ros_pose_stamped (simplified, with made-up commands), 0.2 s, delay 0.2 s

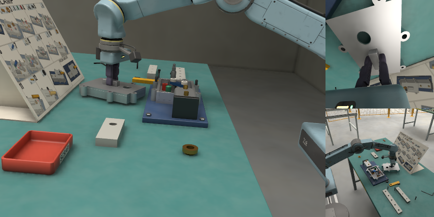R 741 -128 47, -1 0 -100, 40 92 0, 17. Base. Camera 571 902 317, 1 -95 -31, -100 -4 8
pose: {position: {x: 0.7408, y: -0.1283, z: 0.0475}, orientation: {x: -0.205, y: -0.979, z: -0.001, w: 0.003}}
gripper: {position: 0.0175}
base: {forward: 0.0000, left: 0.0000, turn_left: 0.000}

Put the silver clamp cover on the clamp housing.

pose: {position: {x: 0.7097, y: -0.1297, z: 0.1441}, orientation: {x: -0.047, y: -0.999, z: 0.000, w: 0.001}}
gripper: {position: 0.0078}
base: {forward: 0.0000, left: 0.0002, turn_left: 0.000}
